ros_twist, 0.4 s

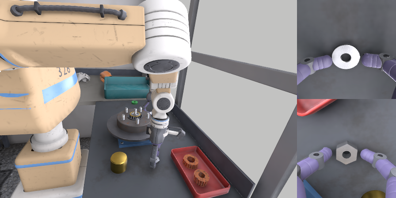R 395 -171 17, 0 0 -100, -47 -88 0, 42, tips 0 -30 146, 0 28 147. L 487 191 0, 0 -1 -100, 100 7 0, 38, tips 0 28 130, 0 -27 130. Base. Camera 238 -574 427, 25 89 -38, 97 -24 8

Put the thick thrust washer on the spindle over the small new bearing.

right_twist: {linear: {x: 0.000, y: 0.000, z: 0.000}, angular: {x: 0.00, y: 0.00, z: 0.00}}
right_gripper: {position: 0.042}
right_thumb: {thumb_x: 0.000, thumb_y: 0.000, thumb_z: 0.000}
right_index: {index_x: 0.000, index_y: 0.000, index_z: 0.000}
left_twist: {linear: {x: -0.001, y: 0.000, z: -0.007}, angular: {x: 0.00, y: 0.00, z: 0.00}}
left_gripper: {position: 0.030}
left_thumb: {thumb_x: 0.000, thumb_y: 0.001, thumb_z: -0.005}
left_index: {index_x: 0.000, index_y: 0.009, index_z: -0.005}
cmd_vel: {linear: {x: 0.000, y: 0.000}, angular: {z: 0.000}}
